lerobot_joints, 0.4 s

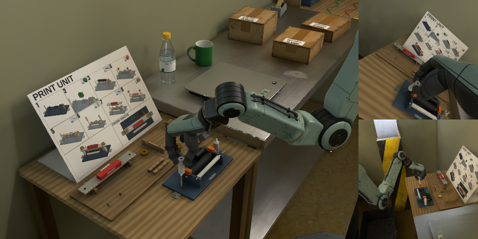R joints -6 15 109 -30 -97 44, 626 -33 81, 3 -1 -100, 66 -75 3, 7, tips 20 43 148, 31 69 150, 8 67 149, -13 51 67. Torso joints 718. Base. Camera 815 840 813, -17 -81 -56, -98 22 -2
{"j1.pos": -6.2, "j2.pos": 14.9, "j3.pos": 108.7, "j4.pos": -30.3, "j5.pos": -97.3, "j6.pos": 43.8, "grip.pos": 6, "thumb_x.pos": 19.9, "thumb_y.pos": 42.6, "thumb_z.pos": 148.2, "index_x.pos": 31.2, "index_y.pos": 69.4, "index_z.pos": 149.8, "middle_x.pos": 8.4, "middle_y.pos": 67.2, "middle_z.pos": 149.4, "ring_x.pos": -13.5, "ring_y.pos": 51.0, "ring_z.pos": 67.3, "t1.pos": 718.0, "forward.pos": 0.0, "left.pos": 0.0, "turn_left.pos": 0.0}

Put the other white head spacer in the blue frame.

{"j1.pos": -6.2, "j2.pos": 13.1, "j3.pos": 104.6, "j4.pos": -30.0, "j5.pos": -92.2, "j6.pos": 46.8, "grip.pos": 0, "thumb_x.pos": 20.7, "thumb_y.pos": 55.4, "thumb_z.pos": 144.3, "index_x.pos": 29.8, "index_y.pos": 62.8, "index_z.pos": 147.6, "middle_x.pos": 7.4, "middle_y.pos": 61.1, "middle_z.pos": 146.9, "ring_x.pos": -13.5, "ring_y.pos": 51.0, "ring_z.pos": 67.3, "t1.pos": 717.9, "forward.pos": 0.0, "left.pos": 0.0, "turn_left.pos": 0.0}
